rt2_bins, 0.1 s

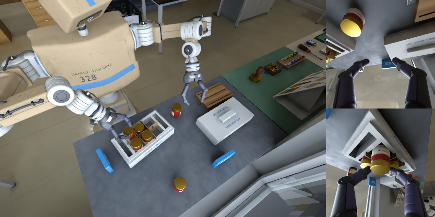R 408 -5 122, 32 46 -83, -83 56 0, 40, tips 0 -29 146, 0 27 146. L 437 332 149, 55 -15 -82, 27 96 0, 55, tips 0 36 146, 0 -35 146. Base. Camera 750 -44 741, -49 31 -82, 51 86 2

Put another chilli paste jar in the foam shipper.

0 128 128 122 128 128 128 206 128 128 128 128 128 128 128 128 128 128 128 128 145 128 128 128 128 128 128 128 128 128
